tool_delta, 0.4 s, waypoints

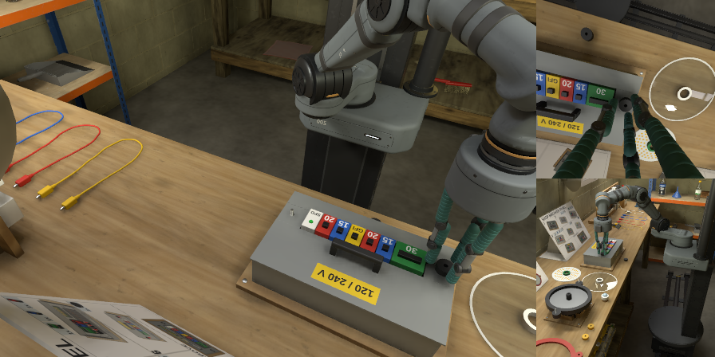R 284 455 335, 1 100 -1, 87 0 50, 31. Camera 1401, 2 66 75, 100 -3 0

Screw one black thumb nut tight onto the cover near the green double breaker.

R500500500500500401500
